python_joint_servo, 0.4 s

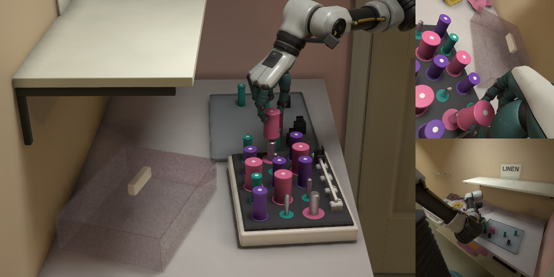R joints -5 41 110 37 -63 6, 430 -382 153, 0 0 -100, 99 13 0, 19, tips 15 23 124, 15 68 125, 7 46 63, -10 43 56, -22 42 51. Torso joints 435. Base. Camera 1256 706 826, -46 -75 -47, -85 53 -3
arm.servo_j([-0.096, 0.713, 1.927, 0.650, -1.101, 0.113])
arm.gripper.move(0.019)
arm.move_thumb(0.015, 0.023, 0.124)
arm.move_index(0.015, 0.068, 0.125)
arm.move_middle(0.007, 0.046, 0.063)
arm.move_ring(-0.010, 0.043, 0.056)
arm.move_little(-0.022, 0.042, 0.051)
torso.move(0.435)
base.move(0.000, 0.000, 0.000)

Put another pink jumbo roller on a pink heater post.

arm.servo_j([-0.072, 0.667, 1.923, 0.633, -1.129, 0.080])
arm.gripper.move(0.003)
arm.move_thumb(0.016, 0.038, 0.121)
arm.move_index(0.017, 0.055, 0.122)
arm.move_middle(0.007, 0.045, 0.063)
arm.move_little(-0.021, 0.041, 0.051)
